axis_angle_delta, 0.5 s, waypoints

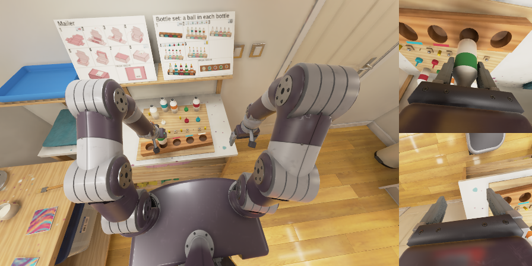R 319 -263 203, 0 0 -100, 0 100 0, 94. L 449 165 141, 44 -3 -90, 7 100 0, 52. Base. Camera 10 -9 804, 54 -7 -84, -13 -99 0

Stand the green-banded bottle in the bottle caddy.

right position: 0.1 0.0 0.0; rotation: -0.90 -0.44 0.01 0.3
left position: -1.1 0.1 -0.5; rotation: 0.03 0.98 0.20 0.5; gripper: 4.0
base: 0.0 0.0 -0.1
